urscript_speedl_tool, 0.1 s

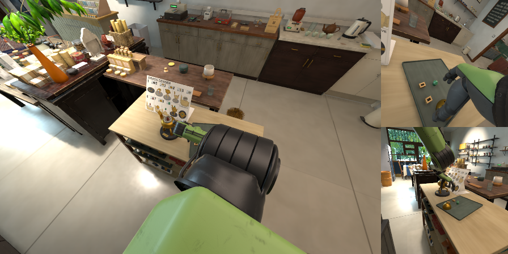R 30 729 444, -1 100 3, 87 0 50, 83, tips 15 -2 124, 24 96 126, 7 96 125, -10 40 66. Base. Head -58 54. Camera 866, 0 81 59, 100 0 0

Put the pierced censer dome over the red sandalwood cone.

speedl(in_tool([-0.172, 0.060, 0.077, -0.16, 0.03, 0.69]), a=5)
rq_move(33)
set_thumb([0.000, 0.000, 0.000])
set_index([0.000, 0.000, 0.000])
set_middle([0.000, 0.000, 0.000])
set_ring([0.000, 0.000, 0.000])
set_base([0.000, 0.000, 0.00])
set_head([0.00, 0.00])
